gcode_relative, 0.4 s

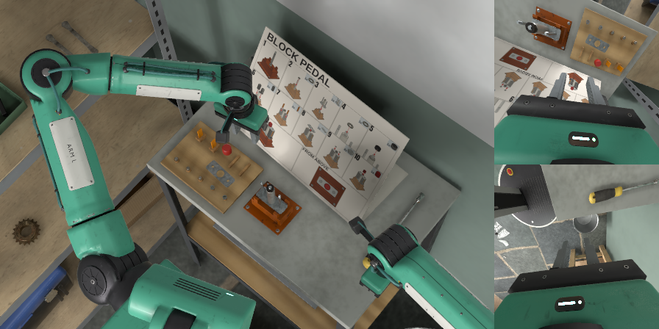R 426 -144 203, -1 1 -100, 100 0 -1, 29. L 508 300 181, -1 -6 -100, -16 99 -6, 41. Base. Camera -24 -319 1857, 26 31 -91, 66 -75 -7

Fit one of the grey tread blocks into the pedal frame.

T1 G91 G1 X0.1 Y0.4 Z0.0
T2 G91 G1 X42.5 Y78.7 Z4.8 A0.3 B1.6 C26.8 S40.5
